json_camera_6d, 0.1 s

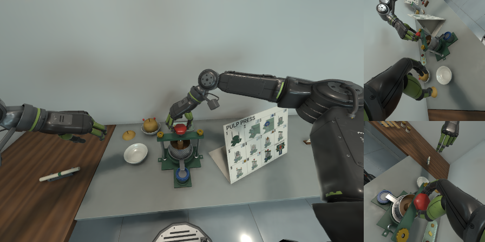R -6 30 513, 1 74 68, -99 12 -11, 44, tips 15 17 124, 24 76 126, 7 76 125, -10 41 58, -21 40 52. L -313 60 422, -12 47 87, -94 22 -25, 42, tips 16 -18 124, 24 -75 125, 7 -75 125, -10 -40 66, -22 -39 60. Base. Camera 623, 0 -73 -68
{"right": {"position": [-0.006, 0.030, 0.513], "rotation": [0.163, 0.668, -0.726, -0.987, 0.117, -0.114], "gripper": 0.044, "thumb": [0.015, 0.017, 0.124], "index": [0.024, 0.076, 0.126], "middle": [0.007, 0.076, 0.125], "ring": [-0.010, 0.041, 0.058], "little": [-0.021, 0.040, 0.052]}, "left": {"position": [-0.313, 0.060, 0.422], "rotation": [0.313, 0.852, -0.420, -0.942, 0.224, -0.249], "gripper": 0.042, "thumb": [0.016, -0.018, 0.124], "index": [0.024, -0.075, 0.125], "middle": [0.007, -0.075, 0.125], "ring": [-0.010, -0.040, 0.066], "little": [-0.022, -0.039, 0.060]}, "base": [0.000, 0.000, 0.000]}

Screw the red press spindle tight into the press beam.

{"right": {"position": [-0.006, 0.030, 0.514], "rotation": [-0.201, 0.669, -0.716, -0.980, -0.137, 0.147], "gripper": 0.029, "thumb": [0.017, 0.035, 0.121], "index": [0.023, 0.066, 0.124], "middle": [0.006, 0.066, 0.122], "ring": [-0.010, 0.042, 0.056], "little": [-0.021, 0.040, 0.052]}, "left": {"position": [-0.313, 0.060, 0.422], "rotation": [0.314, 0.852, -0.419, -0.942, 0.225, -0.248], "gripper": 0.042, "thumb": [0.016, -0.017, 0.124], "index": [0.024, -0.075, 0.125], "middle": [0.006, -0.076, 0.125], "ring": [-0.010, -0.040, 0.065], "little": [-0.021, -0.039, 0.060]}, "base": [0.000, 0.000, 0.000]}
